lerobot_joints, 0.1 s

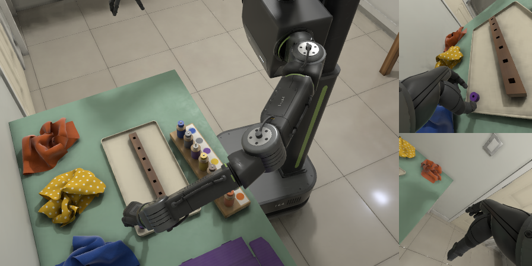R joints -18 127 21 120 90 -46 54, 494 -281 248, 0 0 -100, 100 0 0, 81, tips 13 -10 103, 18 89 104, 3 90 105, -11 90 102, -24 88 86. L joints 86 51 -108 47 140 -56 -72, 614 407 38, 0 0 -100, -65 76 0, 22, tips 13 -16 104, 13 -63 105, 5 -36 62, -9 -34 55, -18 -33 50. Torso joints 613. Base. Camera 594 910 1065, -18 -58 -79, -96 29 0
{"right_j1.pos": -18.2, "right_j2.pos": 127.2, "right_j3.pos": 21.4, "right_j4.pos": 119.9, "right_j5.pos": 90.0, "right_j6.pos": -46.3, "right_j7.pos": 54.4, "right_grip.pos": 100, "right_thumb_x.pos": 12.5, "right_thumb_y.pos": -10.4, "right_thumb_z.pos": 103.3, "right_index_x.pos": 17.8, "right_index_y.pos": 89.0, "right_index_z.pos": 104.3, "right_middle_x.pos": 3.3, "right_middle_y.pos": 89.6, "right_middle_z.pos": 105.3, "right_ring_x.pos": -10.6, "right_ring_y.pos": 89.9, "right_ring_z.pos": 102.2, "right_little_x.pos": -23.7, "right_little_y.pos": 87.8, "right_little_z.pos": 85.8, "left_j1.pos": 85.5, "left_j2.pos": 51.0, "left_j3.pos": -108.0, "left_j4.pos": 46.5, "left_j5.pos": 140.0, "left_j6.pos": -55.6, "left_j7.pos": -72.3, "left_grip.pos": 27, "left_thumb_x.pos": 12.9, "left_thumb_y.pos": -15.6, "left_thumb_z.pos": 104.2, "left_index_x.pos": 12.8, "left_index_y.pos": -62.9, "left_index_z.pos": 105.3, "left_middle_x.pos": 5.0, "left_middle_y.pos": -36.5, "left_middle_z.pos": 62.1, "left_ring_x.pos": -8.6, "left_ring_y.pos": -34.1, "left_ring_z.pos": 55.5, "left_little_x.pos": -17.6, "left_little_y.pos": -33.1, "left_little_z.pos": 50.0, "t1.pos": 612.5, "forward.pos": 0.0, "left.pos": 0.0, "turn_left.pos": 0.0}

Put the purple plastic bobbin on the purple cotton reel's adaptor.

{"right_j1.pos": -18.3, "right_j2.pos": 127.2, "right_j3.pos": 21.4, "right_j4.pos": 119.8, "right_j5.pos": 90.1, "right_j6.pos": -46.3, "right_j7.pos": 54.4, "right_grip.pos": 100, "right_thumb_x.pos": 12.5, "right_thumb_y.pos": -10.3, "right_thumb_z.pos": 103.3, "right_index_x.pos": 17.8, "right_index_y.pos": 89.0, "right_index_z.pos": 104.3, "right_middle_x.pos": 3.3, "right_middle_y.pos": 89.6, "right_middle_z.pos": 105.3, "right_ring_x.pos": -10.6, "right_ring_y.pos": 89.9, "right_ring_z.pos": 102.2, "right_little_x.pos": -23.7, "right_little_y.pos": 87.8, "right_little_z.pos": 85.8, "left_j1.pos": 84.0, "left_j2.pos": 50.4, "left_j3.pos": -107.4, "left_j4.pos": 45.6, "left_j5.pos": 140.5, "left_j6.pos": -55.1, "left_j7.pos": -73.2, "left_grip.pos": 18, "left_thumb_x.pos": 12.9, "left_thumb_y.pos": -20.6, "left_thumb_z.pos": 104.2, "left_index_x.pos": 12.8, "left_index_y.pos": -57.9, "left_index_z.pos": 105.3, "left_middle_x.pos": 5.6, "left_middle_y.pos": -36.2, "left_middle_z.pos": 61.8, "left_ring_x.pos": -8.7, "left_ring_y.pos": -34.1, "left_ring_z.pos": 55.4, "left_little_x.pos": -17.7, "left_little_y.pos": -33.2, "left_little_z.pos": 49.8, "t1.pos": 612.5, "forward.pos": 0.0, "left.pos": 0.1, "turn_left.pos": 0.0}
